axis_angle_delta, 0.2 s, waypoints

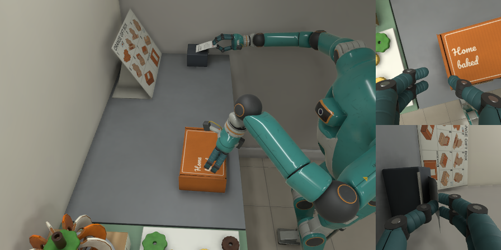R 529 -667 108, 99 7 -8, 8 -1 100, 0, tips 0 -7 145, 12 5 147, -12 5 146. L 553 226 181, 33 -3 -94, -33 -94 -9, 29, tips 0 23 146, 12 -23 147, -12 -23 147. Base. Camera 603 874 920, 3 -74 -67, -100 -5 0

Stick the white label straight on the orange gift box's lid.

right position: -1.0 0.2 3.4; rotation: -0.09 1.00 0.02 3.0; thumb: 0.0 1.1 -0.5; index: 0.0 -0.9 -0.4; middle: 0.0 -0.9 -0.4
left position: 0.0 0.0 0.0; gripper: 2.6; thumb: 0.0 -0.2 -0.1; index: 0.0 0.2 -0.1; middle: 0.0 0.2 -0.1
base: 0.0 0.0 0.0
